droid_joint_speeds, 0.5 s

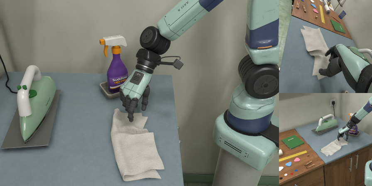R joints -44 12 -4 124 -122 -40 73, 243 330 54, 0 1 -100, -21 98 1, 35, tips 15 12 125, 15 81 126, 6 43 74, -10 40 66, -21 39 60. Camera -288 812 635, 60 -56 -57, -68 -73 0

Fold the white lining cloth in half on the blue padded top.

[-0.03, -0.10, 0.03, 0.19, 0.43, 0.48, 0.16, 0.63, 0.000, 0.000, 0.000, 0.000, 0.000, 0.000, 0.000, 0.000, 0.000, 0.000, 0.000, 0.000, 0.000, 0.000, 0.000]
